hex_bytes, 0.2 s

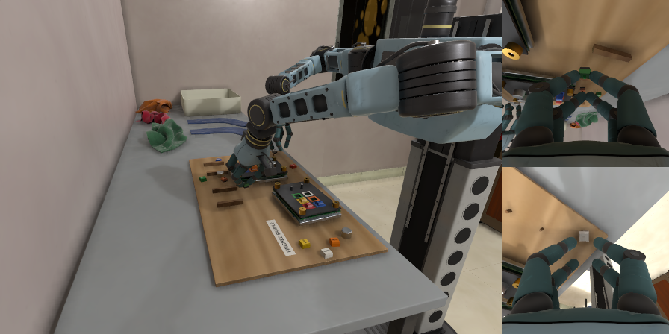R 107 360 1047, 6 100 -5, 63 0 77, 22, tips 19 -19 131, 19 19 131, -19 18 131, -19 -18 131. L -22 329 702, -27 88 40, -85 -2 -53, 11, tips 18 13 131, 19 -15 131, -19 -5 131, -19 7 131. Base. Camera 403, 0 39 92, 100 0 0

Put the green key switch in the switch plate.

800800800800800800CDF8008008008008008008008008008008008009815E572A87E8098E8FFF800800800800800800800800800800800800800800800
